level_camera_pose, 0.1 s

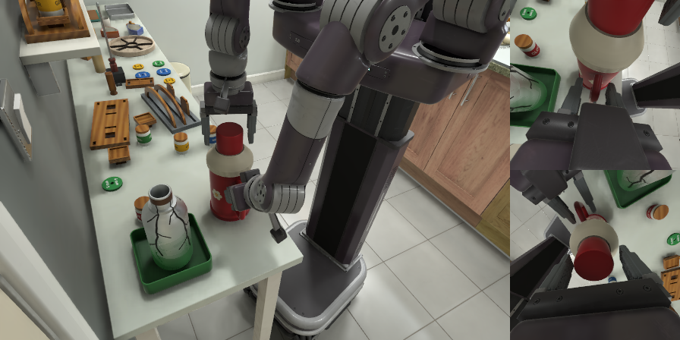R -39 425 581, 0 100 1, -99 0 -12, 85. L -11 528 509, -31 69 66, 91 2 41, 45. Base. Camera 1454, 3 67 74, 100 -4 0
R490606395500600501401500488085 L497632377469569566591502541045 B500500500

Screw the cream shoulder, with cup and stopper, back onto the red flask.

R490606395500600501401500488088 L497632377469569566591502541051
